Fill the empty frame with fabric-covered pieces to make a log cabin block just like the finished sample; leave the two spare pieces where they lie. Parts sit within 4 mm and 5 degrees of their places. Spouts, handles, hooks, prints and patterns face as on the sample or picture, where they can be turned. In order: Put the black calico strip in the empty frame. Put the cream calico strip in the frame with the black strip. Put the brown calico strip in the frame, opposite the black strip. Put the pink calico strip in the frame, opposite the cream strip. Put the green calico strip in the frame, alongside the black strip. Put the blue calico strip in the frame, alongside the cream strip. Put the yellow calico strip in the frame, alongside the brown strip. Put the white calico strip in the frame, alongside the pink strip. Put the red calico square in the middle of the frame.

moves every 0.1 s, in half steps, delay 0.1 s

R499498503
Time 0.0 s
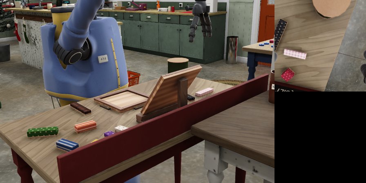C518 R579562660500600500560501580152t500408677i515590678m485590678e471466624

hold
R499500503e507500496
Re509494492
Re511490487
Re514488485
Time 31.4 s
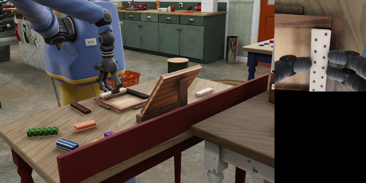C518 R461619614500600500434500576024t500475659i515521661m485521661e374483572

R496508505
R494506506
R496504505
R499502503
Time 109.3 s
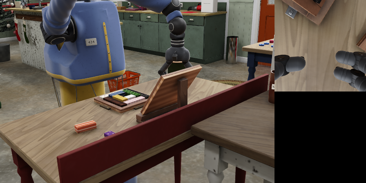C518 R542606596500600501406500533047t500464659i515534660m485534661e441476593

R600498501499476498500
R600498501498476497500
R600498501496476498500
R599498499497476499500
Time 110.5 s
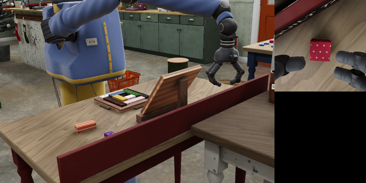C518 R597609596499600500401499485047t500464659i515534660m485534661e488500622

hold
R498498501
R498512501
R496528500e508532490
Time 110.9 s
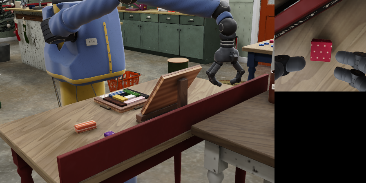C518 R597609596500600500401500485047t500464659i515534660m485534661e488500621

R496538500500502500500e509548483
R497542499e510548485
R497534499e509536492
R499520503
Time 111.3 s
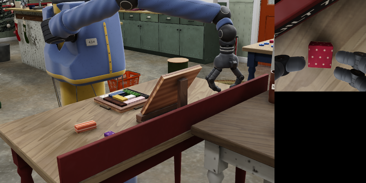C518 R597617595500600500401500486047t500464659i515534660m485534661e488507618

R498508504
hold
hold
R499498503
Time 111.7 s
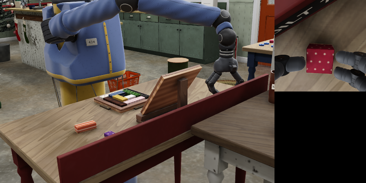C518 R597620595500600500401500486047t500464659i515534660m485534661e488508617

Rt500502500i500497500m500498500
Rt500504500i500495500m500496500
Ri500495500
Rt500504500i500495500m500494500
Rt500506500i500495500m500494500
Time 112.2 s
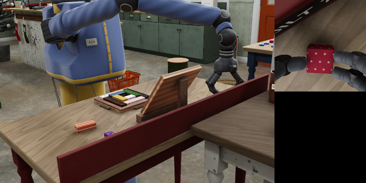C518 R597620595500600500401500486041t500467659i515530660m485531661e488509617

Rt500501499i500500499
Rt500503498i500497499m500498499
Rt500507496i500495497m500495497
Rt500511495i500492497m500493496
Rm500493497
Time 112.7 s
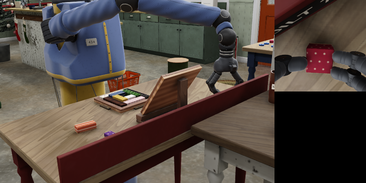C518 R597620595500600500401500486039t500468659i515529660m485529660e488509617

Rm500492497
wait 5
R498500501
hold
hold
R497492502
R497484502
R499464503498496501500
